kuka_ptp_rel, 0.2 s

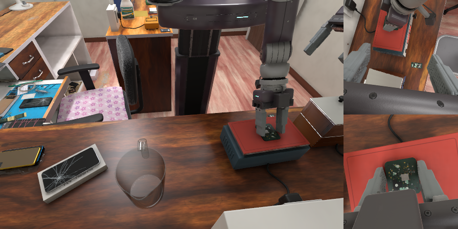R joints -42 66 3 96 61 -23 -25, 484 94 115, 54 3 -84, 7 -100 1, 54. L joints 35 15 28 118 62 45 1, 370 236 295, 29 -56 -78, -96 -11 -28, 94. Torso joints 891. Camera 782 -234 531, -68 6 -73, 10 100 0

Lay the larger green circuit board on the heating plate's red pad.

R: PTP_REL {A1 0.08, A2 0.51, A3 0.08, A4 -0.49, A5 -0.27, A6 0.00, A7 0.21}
R: GRIP(39.0)
L: PTP_REL {A1 -0.05, A2 0.13, A3 -0.05, A4 -0.13, A5 -0.04, A6 0.01, A7 0.12}
